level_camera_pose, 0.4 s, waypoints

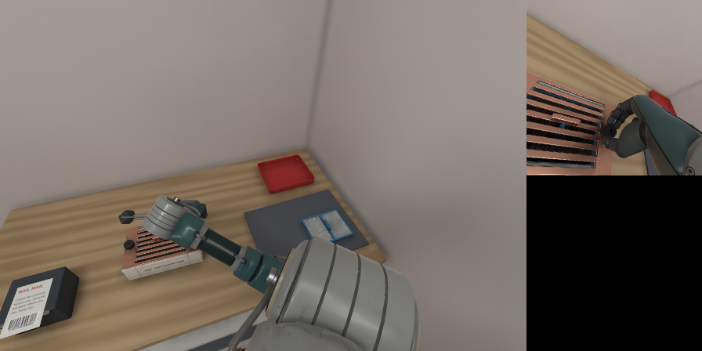R -214 611 410, 1 100 0, 1 0 100, 19, tips 16 28 124, 24 64 125, 6 62 125, -10 40 65, -22 39 60. Base. Head -64 44. Camera 693, 0 69 72, 100 0 0
R446653352501600500501500600019t500500500i500500500m500500500r500500500l500500500 B500500500 E500500

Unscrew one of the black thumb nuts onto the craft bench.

R446653353501600499426501567003t500519494i498490497m500492496r500500496l501501496
